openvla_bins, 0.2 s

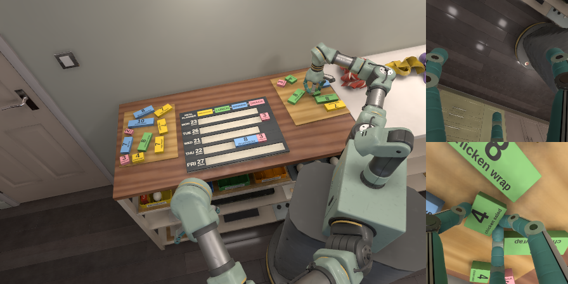R 532 -274 1426, 10 61 79, -94 32 -12, 30, tips 0 -48 147, 8 6 146, -9 7 146. L -21 268 750, 10 61 79, 40 -75 53, 142, tips 0 82 147, 71 -41 147, -71 -41 147. Base. Camera 1041, -10 -61 -79

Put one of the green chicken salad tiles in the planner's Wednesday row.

127 125 124 128 128 128 28 128 128 128 128 128 128 128 128 128 128 128 128 128 128 128 255 128 128 128 128 128 128 128 128 128 128 128 128
